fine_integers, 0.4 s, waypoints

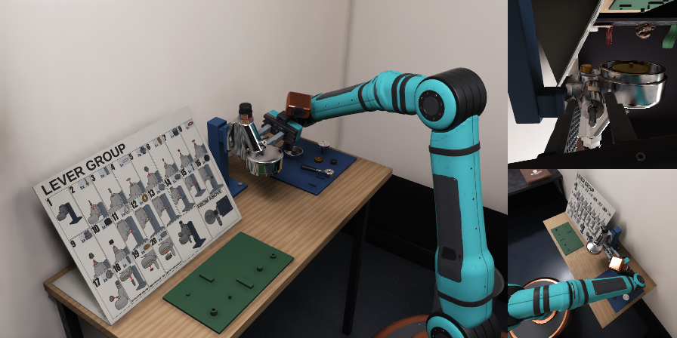R 659 207 170, -35 94 0, -91 -34 -22, 30. Base. Camera -399 919 906, 70 -45 -55, -55 -84 -1
65886,20717,16997,-15250,8257,13105,3008,0,0,0

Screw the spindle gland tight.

65886,20687,16965,-15420,7553,12466,0,-4,0,0
